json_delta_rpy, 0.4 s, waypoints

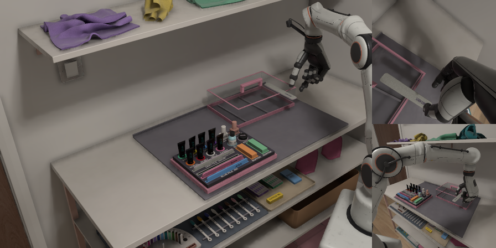R 469 -462 141, 25 49 -84, -38 -75 -55, 30, tips 21 30 177, 22 101 178, 9 62 105, -14 57 93, -30 55 84. Base. Camera 47 1097 931, 45 -72 -52, -86 -51 -5

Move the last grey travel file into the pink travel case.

{"arm": {"position": {"x": -7.6, "y": -2.5, "z": -5.8}, "rotation": {"roll": 11.7, "pitch": -6.1, "yaw": -0.7}, "grip": 0.20, "thumb": {"thumb_x": 0.0, "thumb_y": 2.0, "thumb_z": -0.5}, "index": {"index_x": 0.0, "index_y": -2.6, "index_z": -0.5}, "middle": {"middle_x": 0.0, "middle_y": 0.0, "middle_z": 0.2}, "ring": {"ring_x": -0.1, "ring_y": 0.4, "ring_z": 0.6}, "little": {"little_x": 0.6, "little_y": 0.0, "little_z": 0.1}}, "base": {"forward": 0.1, "left": 0.1, "turn_left": 0.0}}
